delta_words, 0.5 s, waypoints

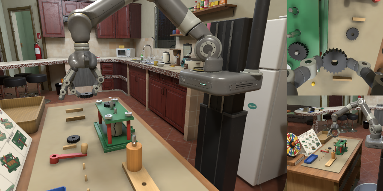R -250 193 764, 1 100 0, -92 1 -40, 44, tips 0 -36 175, 30 98 175, 0 32 177, -30 94 177. Base. Camera 412, 0 26 96, 100 0 0

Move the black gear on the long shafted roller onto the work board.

R left 77 down 74 away 4 tipaway 0 close 15t500528491i500500500m500459483r500500500 B500500500
